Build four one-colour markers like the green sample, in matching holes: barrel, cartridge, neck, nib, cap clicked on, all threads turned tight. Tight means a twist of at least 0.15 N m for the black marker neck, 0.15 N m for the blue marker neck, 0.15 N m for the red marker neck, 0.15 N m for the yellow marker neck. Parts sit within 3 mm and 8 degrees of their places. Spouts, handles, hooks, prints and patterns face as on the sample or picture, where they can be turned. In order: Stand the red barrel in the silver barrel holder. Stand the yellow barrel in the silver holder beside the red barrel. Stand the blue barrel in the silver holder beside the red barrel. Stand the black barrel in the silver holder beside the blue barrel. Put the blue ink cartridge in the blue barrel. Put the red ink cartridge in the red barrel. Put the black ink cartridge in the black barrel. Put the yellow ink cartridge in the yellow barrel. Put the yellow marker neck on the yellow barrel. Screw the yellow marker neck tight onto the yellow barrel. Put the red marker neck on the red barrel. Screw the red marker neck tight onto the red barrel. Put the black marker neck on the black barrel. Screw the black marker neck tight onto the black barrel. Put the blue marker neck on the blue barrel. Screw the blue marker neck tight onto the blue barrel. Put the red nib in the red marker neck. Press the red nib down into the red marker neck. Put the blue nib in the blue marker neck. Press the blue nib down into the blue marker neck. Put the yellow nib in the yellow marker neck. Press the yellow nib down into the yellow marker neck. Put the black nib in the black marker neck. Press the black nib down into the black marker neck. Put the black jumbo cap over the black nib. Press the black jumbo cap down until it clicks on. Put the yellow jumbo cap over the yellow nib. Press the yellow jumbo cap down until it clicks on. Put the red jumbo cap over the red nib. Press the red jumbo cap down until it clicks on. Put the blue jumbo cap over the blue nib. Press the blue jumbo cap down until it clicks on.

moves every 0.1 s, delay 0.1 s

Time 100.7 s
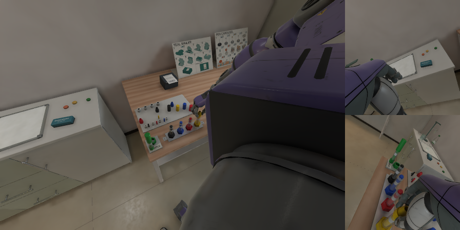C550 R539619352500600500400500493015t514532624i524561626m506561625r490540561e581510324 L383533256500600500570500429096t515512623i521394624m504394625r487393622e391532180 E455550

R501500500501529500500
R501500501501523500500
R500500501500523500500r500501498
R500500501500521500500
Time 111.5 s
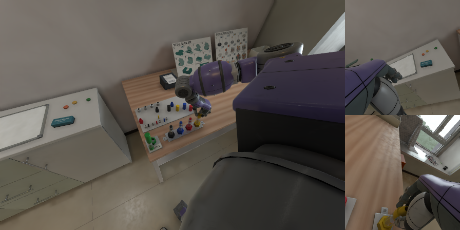C550 R539620352500600500600500505015t514532624i523562626m505562625r490543556e576540329 L383533256500600500570500429096t515512623i521394624m504394625r487393622e391532180 E455550

R500500500499498500500t504522492i498487495m500490495
R500500500499497500500t501507498i500496499m500497499
R500500500500495500500t500499500i500501500m500501500
R500500500500489500500t500499500i500501500m500501500
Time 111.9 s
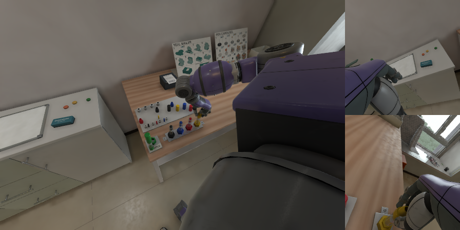C550 R539620352500600500600500508016t514531624i523562626m505562625r490543556e576540329 L383533256500600500570500429096t515512623i521394624m504394625r487393622e391532180 E455550

R501500500500473500500t500499500i499502500m500502500
R501501500500456500500t500498500i500502500m500502500
R500500499500449500500t500494500i500506500m500507500r500499502
R500500500500448500500t500494500m501507500r500499505
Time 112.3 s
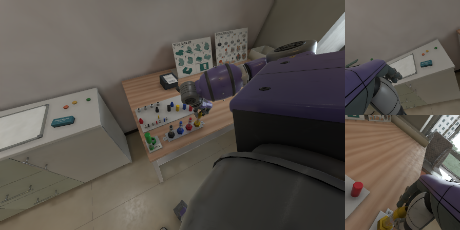C550 R539620352500600499584500555022t514528624i523565626m505565625r490543556e581538327 L383533256500600500570500429096t515512623i521394624m504394625r487393622e391532180 E455550

R500500500500448501500t501496500m501503500r500499505
R500500500500447501500t501499500i500501500r500499505e532479472
R500500500500448501500t501501500r500499505
R500499500500447501500r500499505
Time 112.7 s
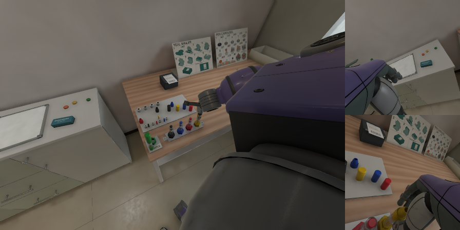C550 R539620352501600499519501598031t515523624i523570626m506569625r490541562e594530316 L383533256500600500570500429096t515512623i521394624m504394625r487393622e391532180 E455550

R501499499500448501500
R501500500500450501500
R500500501500461501500
R500499501500472501500
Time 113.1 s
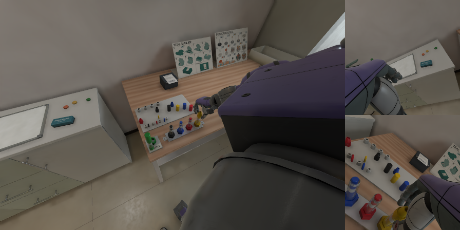C550 R539620351501600500446501584030t515524624i523570626m506569625r490540566e601520307 L384533256500600500570500429096t515512623i521394624m504394625r487393622e391532180 E455550

R500499501500477501500
R501500501500477500500
R500500501500478500500
R500500501499479500500
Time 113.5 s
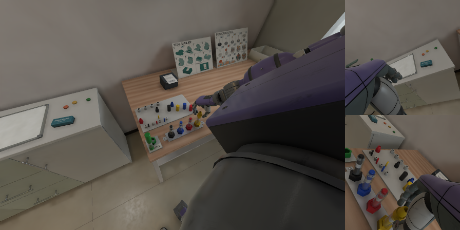C550 R539619352501600500419500559030t515524624i523570626m506569625r490540566e598515310 L384533256500600500570500429096t515512623i521394624m504394625r487393622e391532180 E455550

R500500500499479500500e478486519
R500501499500479500500
R500501500500479501500
R500500500500472500500
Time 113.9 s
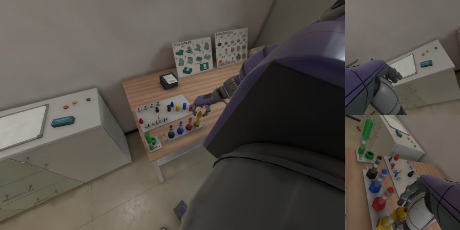C550 R539619352500600500405500530030t515524624i523570626m506569625r490540566e589509317 L383533256500600500570500429096t515512623i521394624m504394625r487393622e391532180 E455550

R499500500500459500500
R500501499499451500500
R501501499499449499500e482516517
R501500500500447499500
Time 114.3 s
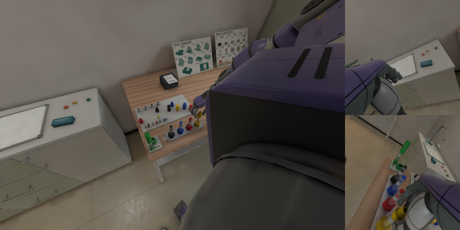C550 R539620352500600500406500467030t515524624i523570626m506569625r490540566e582512324 L383533256500600500570500429096t515512623i521394624m504394625r487393622e391532180 E455550

R500500499499448500500e475515519
R500499500499448500500
R499500500500448500500
R498500500500449500500
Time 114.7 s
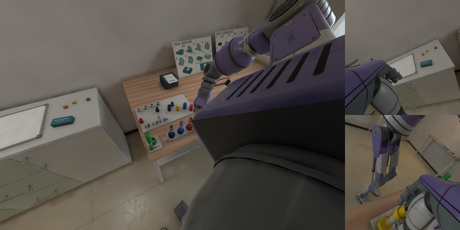C550 R540618351500600500458500409030t515524624i523570626m506569625r490540566e571517332 L384532255500600500570500429096t515512623i521394624m504394625r487393622e391531180 E455550

R499500499499448500500
R499500499499455500500
R499500499500467500500
R500500500500481500500
